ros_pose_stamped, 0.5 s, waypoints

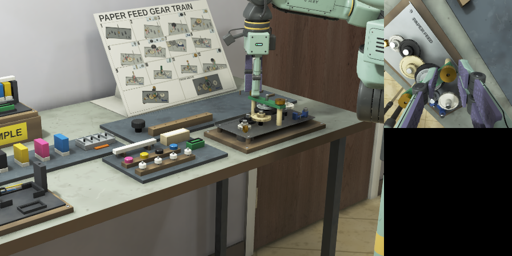R 609 7 109, -1 1 -100, 80 -59 -1, 31. Base. Camera -505 1156 570, 72 -61 -34, -64 -77 1
pose: {position: {x: 0.6090, y: 0.0072, z: 0.1091}, orientation: {x: -0.893, y: -0.450, z: 0.001, w: 0.004}}
gripper: {position: 0.0309}
base: {forward: 0.0000, left: 0.0000, turn_left: 0.000}

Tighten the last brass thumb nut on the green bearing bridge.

pose: {position: {x: 0.6089, y: 0.0066, z: 0.1092}, orientation: {x: -0.526, y: -0.850, z: 0.002, w: 0.002}}
